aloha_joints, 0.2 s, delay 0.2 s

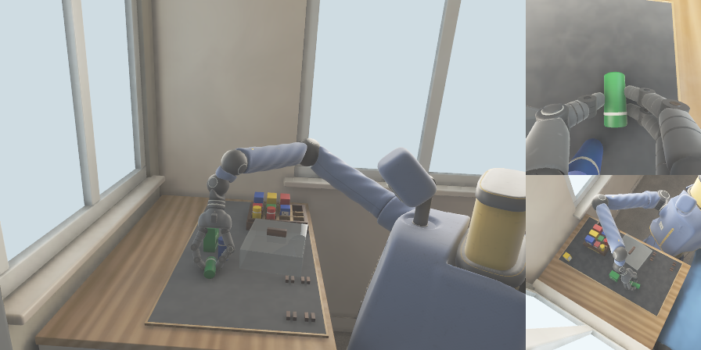R joints 111 9 -89 97 -62 37 156, 595 297 37, -30 41 -86, 80 60 1, 29, tips 0 -24 176, 15 26 178, -15 30 177. Torso joints 289. Base. Camera -148 1041 672, 57 -77 -30, -79 -61 4
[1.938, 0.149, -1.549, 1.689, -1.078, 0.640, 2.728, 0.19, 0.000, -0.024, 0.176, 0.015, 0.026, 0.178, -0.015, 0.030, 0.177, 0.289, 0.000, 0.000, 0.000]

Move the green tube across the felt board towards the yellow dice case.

[1.965, 0.146, -1.546, 1.669, -1.084, 0.678, 2.731, 0.10, 0.000, -0.014, 0.173, 0.015, 0.012, 0.174, -0.015, 0.026, 0.176, 0.290, 0.000, 0.000, 0.000]
